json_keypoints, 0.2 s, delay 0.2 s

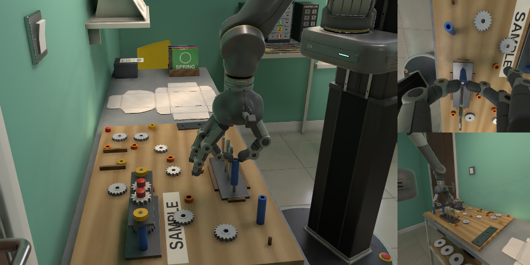R 549 138 117, 1 0 -100, 92 -40 1, 10, tips 0 -19 158, 30 95 176, 0 14 161, -30 95 176. Base. Camera 1016 761 555, -46 -78 -43, -86 51 0
{"arm": {"points": [547.7, 138.6, 237.1, 534.7, 144.3, 117.0, 562.3, 132.4, 117.2], "thumb": [0.0, -18.9, 158.3], "index": [30.3, 94.8, 175.9], "middle": [0.0, 14.5, 160.5], "ring": [-30.3, 94.8, 175.9]}, "base": [0.0, 0.0, 0.000]}

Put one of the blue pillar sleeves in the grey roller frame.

{"arm": {"points": [547.1, 138.5, 214.5, 539.1, 142.4, 94.4, 557.4, 134.5, 94.6], "thumb": [0.0, -12.2, 154.9], "index": [30.3, 94.4, 176.1], "middle": [0.0, 4.4, 155.4], "ring": [-30.3, 94.4, 176.1]}, "base": [-0.1, 0.0, 0.000]}
